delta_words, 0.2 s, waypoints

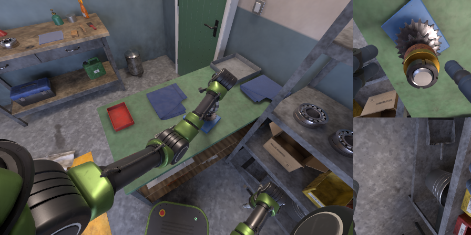R 431 920 120, 32 91 28, 69 -42 59, 126, tips 0 -75 146, 12 74 147, -12 74 147. L 191 617 546, 0 100 0, -8 0 100, 79, tips 0 49 146, 12 -48 147, -12 -48 147. Base. Camera 1642, 0 81 59, 100 0 0

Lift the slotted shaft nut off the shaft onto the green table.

R right 0 tipaway 0i500500500m500500500 L right 12 up 2 away 13 tipaway 0 open 1t500501500i500500499m500500500 B500500500
